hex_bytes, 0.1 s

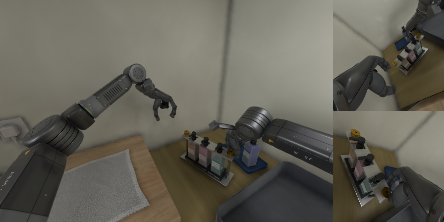R 241 384 416, 1 100 0, 24 0 97, 23, tips -2 27 121, 23 65 124, 6 63 123, -9 40 59, -21 39 53. L -26 250 517, -1 100 -1, -91 -1 -42, 54, tips 15 -12 124, 24 -81 125, 6 -81 125, -10 -41 66, -22 -39 60. Base. Head 25 14. Camera 1292, -3 40 92, 100 8 0

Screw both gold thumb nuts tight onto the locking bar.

8437F37FD809800833C338027E98027FC80C8028008008007FA80D7FA8008008008008008008008008006DC800800800800800800800800800800800800800800800800800800800800
